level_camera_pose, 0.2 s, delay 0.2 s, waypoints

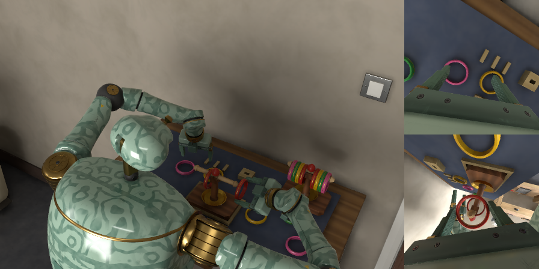R 176 1098 1123, -62 42 66, -45 50 -74, 75. L 17 1151 1365, 8 96 26, 97 -1 -26, 96. Base. Camera 2085, 2 61 79, 100 -3 0
R544774531438542566455550426075 L504788591508596526597499474096 B500500500

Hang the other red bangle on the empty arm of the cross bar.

R543775532439543566455550426070
